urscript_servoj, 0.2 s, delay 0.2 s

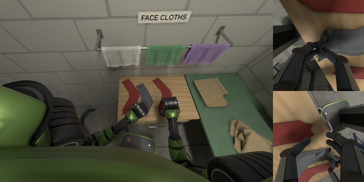R joints -20 -11 124 -15 -87 -151, 386 -127 883, -17 3 -98, -96 20 17, 40, tips 0 -29 145, 12 28 146, -12 28 146. L joints -42 -16 123 -17 -74 -151, 340 28 854, -6 1 -100, 97 -22 -6, 0, tips 0 9 145, 12 -5 147, -12 -4 148. Torso joints 648. Base. Head 14 60. Camera 96 16 1637, 49 12 -87, 24 -97 0
servoj([-0.3507, -0.1963, 2.1729, -0.2701, -1.5240, -2.6353]) # right
rq_move(174) # right
set_thumb([0.000, -0.029, 0.145]) # right
set_index([0.012, 0.028, 0.146]) # right
set_middle([-0.012, 0.028, 0.146]) # right
servoj([-0.7256, -0.2788, 2.1414, -0.3036, -1.2995, -2.6426]) # left
rq_move(255) # left
set_thumb([0.000, 0.009, 0.145]) # left
set_index([0.012, -0.005, 0.147]) # left
set_middle([-0.012, -0.004, 0.148]) # left
set_torso([0.648])
set_base([0.000, 0.000, 0.0000])
set_head([0.2434, 1.0464])

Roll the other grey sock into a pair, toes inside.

rq_move(175) # right
set_thumb([0.000, -0.030, 0.145]) # right
set_middle([-0.012, 0.029, 0.146]) # right
servoj([-0.6013, -0.0487, 1.9439, -0.1174, -1.5996, -2.7862]) # left
set_thumb([0.000, -0.019, 0.128]) # left
set_index([0.012, 0.018, 0.134]) # left
set_middle([-0.012, 0.021, 0.134]) # left
set_base([0.000, 0.000, 0.0001])
